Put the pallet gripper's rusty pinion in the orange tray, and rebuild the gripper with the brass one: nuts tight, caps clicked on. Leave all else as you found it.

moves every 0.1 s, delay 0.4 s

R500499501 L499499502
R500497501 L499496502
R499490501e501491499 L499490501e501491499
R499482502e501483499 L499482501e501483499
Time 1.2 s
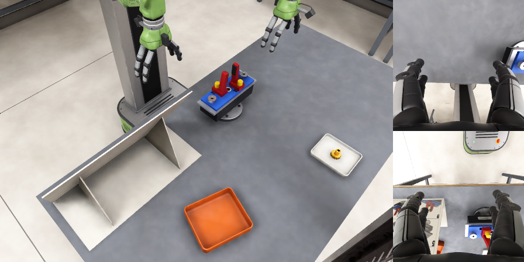C553 R472665441500600500570500572126t518426647i518574647m482574647r482426647e437629504 L577664479500600500430500428126t518574647i518426647m482426647r482574647e535629538

R499475502e501477499 L499474502e501477499
R499474502e501476499 L499473503e501476500
R499476501e501477498 L499475502e501476499
R500478501e501479498 L499478502e501478499
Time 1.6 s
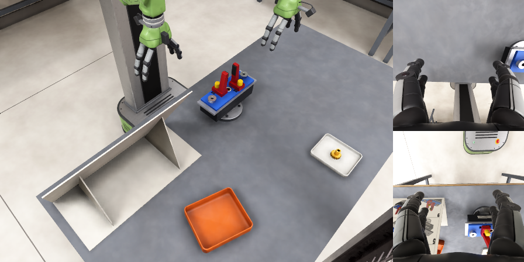C553 R472662440500600500570500572126t518426647i518574647m482574647r482426647e437628504 L577662479500600500430500428126t518574647i518426647m482426647r482574647e535628537

R500479501e501479499 L500479501e501479499
R500482501e501483499 L500482501e501482500
R500490501e501490499 L499489502e500488501
hold
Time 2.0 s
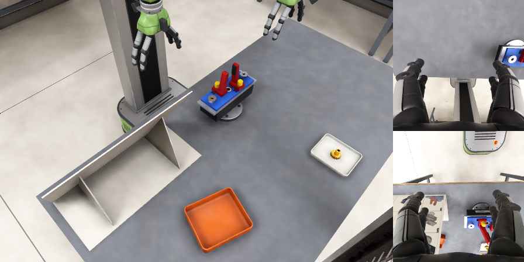C553 R472651441500600500570500572126t518426647i518574647m482574647r482426647e437618504 L577651479500600500430500428126t518574647i518426647m482426647r482574647e535618537

hold
hold
hold
R501503500t500501500i500499500m500499500r500501500 L492500509t500499500i500501500m500501500r500499500
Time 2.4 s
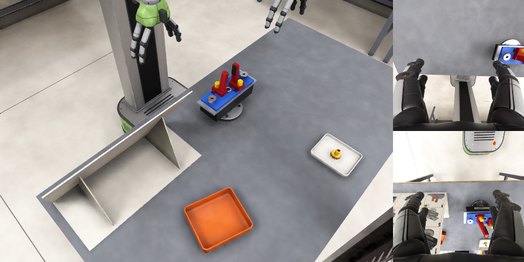C553 R472646440500600500570500572126t518426647i518574647m482574647r482426647e437611504 L577646479500600500430500428126t518574647i518426647m482426647r482574647e535610538

R503507498499500499500t500507500i500494500m500494500r500506500 L483501518501500501500t500493500i500507500m500507500r500493500
R504510497498500498500t500512500i500488500m500488500r500512500 L474502526t500488500i500512500m500512500r500488500
R504511497497500498500t500511500i500489500m500489500r500511500e502512498 L468501531502500502500t500489500i500511500m500511500r500489500
R504511497498500498500t500508499i500490499m500490499r500510499e501509499 L468502531t500492500i500511500m500511500r500489500
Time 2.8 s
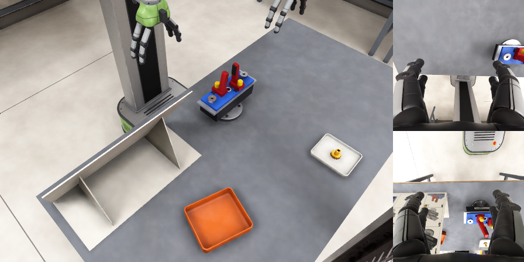C553 R472646440500600500570500572126t518426647i518574647m482574647r482426647e437611504 L576646479500600500430500428126t518574647i518426647m482426647r482574647e535610538

R504509497498500498500t500506500i500489500m500489500r500511500e501508498 L472502528502500502500t500494500i500511500m500511500r500489500
R504508497t500505500i500489500m500489500r500511500e501507499 L479503521502500502500t500495500i500511500m500511500r500489500
R503505498t500506500i500488500m500488500r500512500e501503499 L487501514502500502500t500495500i500511500m500511500r500489500
R502503499t500507500i500489500m500489500r500511500e500502500 L494501507t500493500i500511500m500511500r500489500
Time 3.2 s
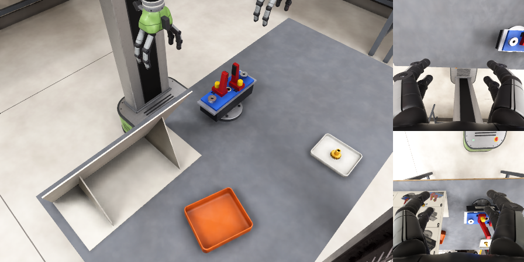C553 R474651438502600498570500572106t518439647i518561647m482561647r482439647e437615503 L565646490499600501430500428107t518561647i518439647m482439647r482561647e526611547

Rt500508500i500488500m500488500r500512500e500502500 Lt500492500i500511500m500511500r500489500
Rt500508500i500488500m500488500r500512500 L499499501t500491500i500511500m500511500r500489500
Rt500509500i500488500m500488500r500512500 Lt500491500i500512500m500512500r500488500
Rt500509500i500488500m500488500r500512500 Lt500491500i500512500m500512500r500488500
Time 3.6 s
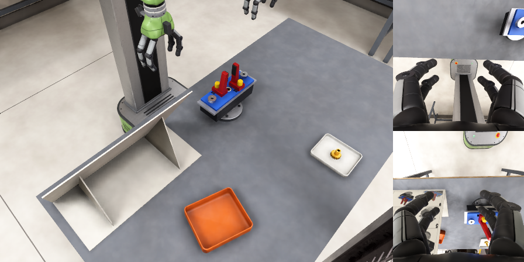C553 R476654437503600497570500571085t518447647i518547647m482547647r482453647e438617502 L558647498497600503430500428086t518554647i518452647m482452647r482548647e519610556

Rt500509500i500488500m500488500r500512500 Lt500491500i500512500m500512500r500488500
R499498502t500512500i500494500m500494500r500506500 L499500502t500489500i500506500m500506500r500494500
R499498502t500512500i500495500m500495500r500505500 L499500503t500488500i500506500m500506500r500494500
R499499502t500512500 Lt500488500
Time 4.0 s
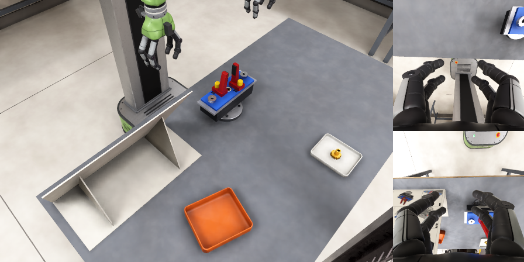C553 R476654437503600497570500572060t518457647i518533647m482533647r482467647e438618502 L557647498496600504430500428060t518543647i518466647m482466647r482534647e519609557

Rt500507498i500487496m500487496r500513496 Lt500493498i500514496m500514496r500486496
Rt500501500i500499500m500499500r500501500 Lt500498500i500501500m500501500r500499500
Rt500501500 Lt500498500
B501498500
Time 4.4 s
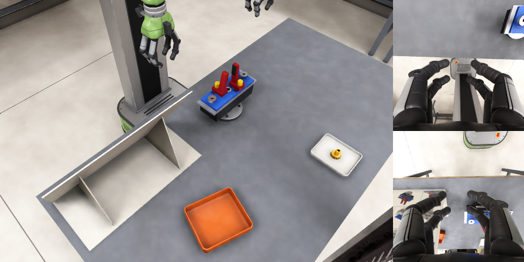C553 R476654437503600497570500572036t518472647i518524647m482524647r482476647e438617502 L557648498496600504430500428037t518529647i518476647m482476647r482524647e519609557

Lt500499500 B507491500
Li500499500m500499500r500501500 B515480499
B523468499
R498503493 B530459498
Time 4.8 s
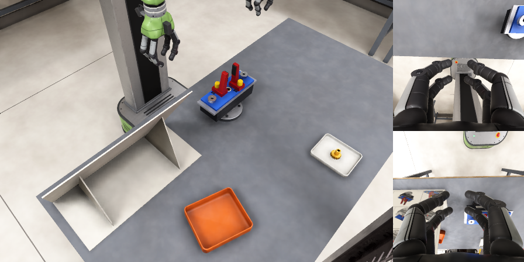C553 R476654437503600497570500572029t518476646i518521647m482521647r482479647e437617503 L557648498496600504430500428028t518523647i518479647m482479647r482521647e519609557

B534453498
B536451498
B534453498
B530459498
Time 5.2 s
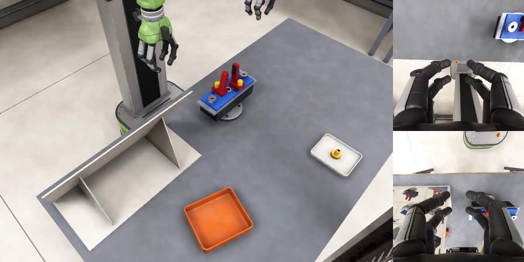C553 R474653427503600496570501571029t518477646i518522647m482522647r482478647e436617493 L556647488496600503430499429029t518523647i518478647m482478647r482522647e518609547

B523468499
B515479500
B507491500
hold
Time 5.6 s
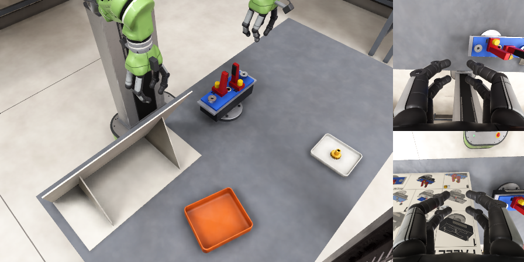C553 R469655398503600497571500571029t518477646i518522647m482522647r482478647e432617468 L551648459496600504429501429029t518523647i518478647m482478647r482522647e514609522

hold
hold
hold
hold
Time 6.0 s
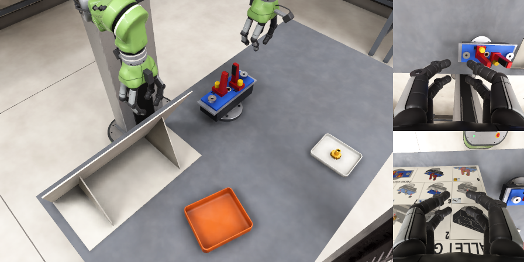C553 R467654390503600497571500571029t518477646i518522647m482522647r482478647e430617457 L549648450496600504429500429029t518523647i518478647m482478647r482522647e512609511

hold
hold
hold
hold
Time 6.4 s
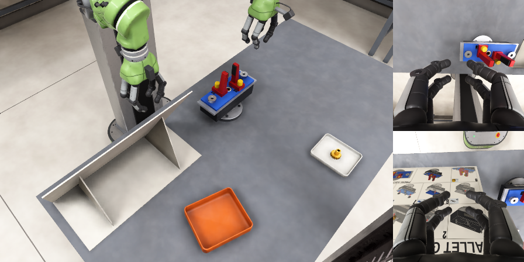C553 R468653392503600496571500571029t518477646i518522647m482522647r482478647e430617457 L550647452496600503429500429029t518523647i518478647m482478647r482522647e512609510

L494499496
L487501488
L480503480e495497489
L476504476500501500500e493495488
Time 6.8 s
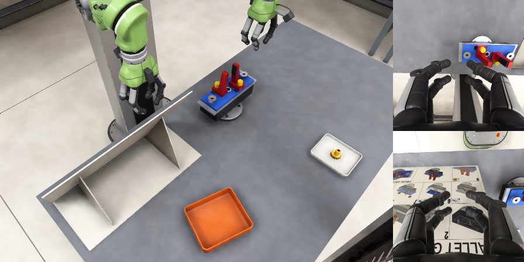C553 R467654391503600497571500571029t518477646i518522647m482522647r482478647e430617456 L550648451496600504429500429029t518523647i518478647m482478647r482522647e512609510

L477504477e494496488
L480503482e495498489
L486502488e496498492
L491501493e498498495
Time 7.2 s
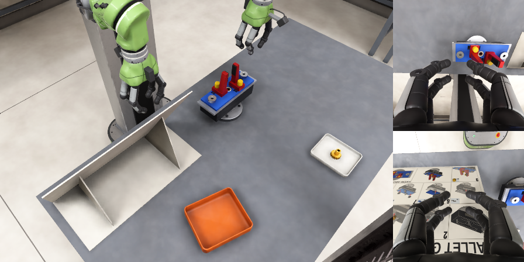C553 R468654391503600497571500571029t518477646i518522647m482522647r482478647e430617457 L544649445496600504429500429029t518523647i518477647m482477647r482522647e511609508

L496500497
hold
hold
hold
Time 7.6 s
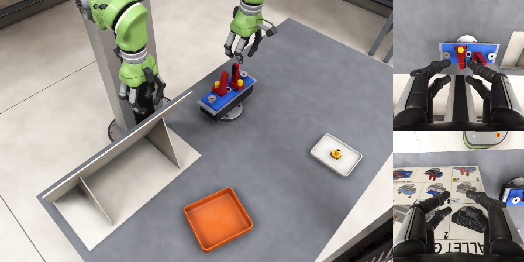C553 R467654391503600497571500571029t518477646i518522647m482522647r482478647e430617457 L536650437496600504429501430029t518523647i518477647m482477647r482522647e508607503

hold
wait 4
L500501501
hold
hold
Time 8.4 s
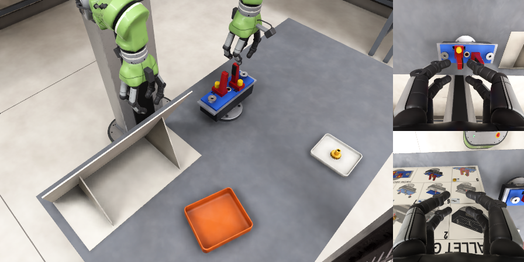C553 R468654391503600497571500571029t518477646i518522647m482522647r482478647e430617457 L535650436496600504429500430029t518523647i518477647m482477647r482522647e508607503

hold
L507503495
L513507488
L515512485
L514518487499499500500
